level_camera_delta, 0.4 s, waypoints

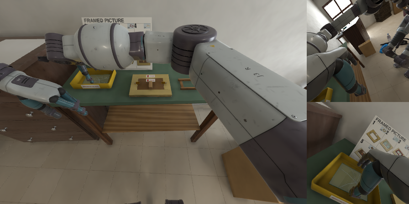R -355 364 520, -2 99 15, -3 -15 99, 89, tips 22 3 154, 30 112 155, 6 113 155. L -308 316 208, 13 99 1, -99 13 -2, 58, tips 21 -4 153, 21 -111 155, 9 -55 93. Base. Camera 413, 0 77 64, 100 0 0

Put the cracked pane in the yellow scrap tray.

R500442477498500499486t499506500i500493500m500493500 L500500499500500500499t500500500m500500500 B500500500
